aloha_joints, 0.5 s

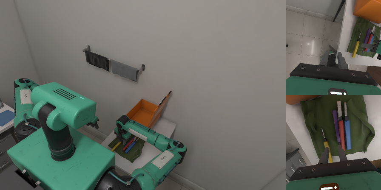R joints 72 15 -92 101 71 -86 92, 485 34 53, 1 1 -100, -9 -100 -1, 30. L joints 90 65 -105 137 -114 68 -102, 435 233 135, 25 -14 -96, 0 -99 14, 29. Torso joints 653. Base. Camera -138 -368 1063, 72 33 -61, 49 -87 10
[1.568, 1.129, -1.839, 2.397, -1.997, 1.192, -1.772, 0.26, 1.252, 0.266, -1.606, 1.770, 1.236, -1.509, 1.607, 0.27, 0.653, 0.000, 0.000, 0.000]

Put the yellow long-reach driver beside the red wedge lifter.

[1.569, 1.127, -1.839, 2.397, -1.996, 1.193, -1.770, 0.26, 1.240, 0.207, -1.609, 1.760, 1.224, -1.524, 1.656, 0.30, 0.653, 0.000, 0.000, 0.000]
